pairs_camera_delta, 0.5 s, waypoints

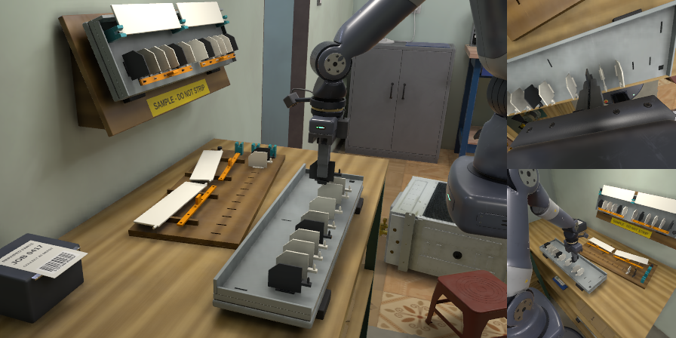R 144 3 1001, -1 94 35, 33 -32 89, 1. Base. Camera 467, 2 -94 -34

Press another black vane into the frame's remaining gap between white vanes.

position x=+10 y=+47 z=-5 rotation rx=-0.4 ry=+0.0 rz=-0.2 grip=-1
